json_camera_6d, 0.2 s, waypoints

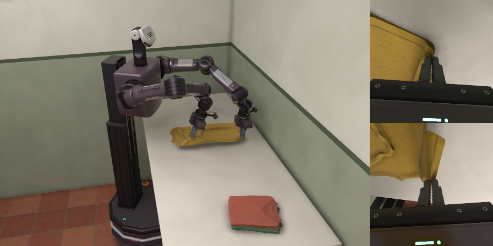R 41 67 1871, -32 81 48, 32 58 -75, 3. L 339 74 1979, 2 87 50, 49 42 -76, 3. Base. Camera 1087, -2 -87 -49
{"right": {"position": [0.041, 0.067, 1.871], "rotation": [0.891, 0.091, 0.445, 0.317, 0.576, -0.754], "gripper": 0.003}, "left": {"position": [0.339, 0.074, 1.979], "rotation": [0.872, -0.261, 0.414, 0.489, 0.423, -0.763], "gripper": 0.003}, "base": [0.000, 0.000, 0.000]}

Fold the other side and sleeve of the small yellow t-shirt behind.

{"right": {"position": [0.039, 0.055, 1.881], "rotation": [0.898, 0.148, 0.413, 0.263, 0.571, -0.778], "gripper": 0.005}, "left": {"position": [0.338, 0.070, 1.982], "rotation": [0.915, -0.218, 0.339, 0.403, 0.446, -0.799], "gripper": 0.006}, "base": [0.000, 0.000, 0.000]}
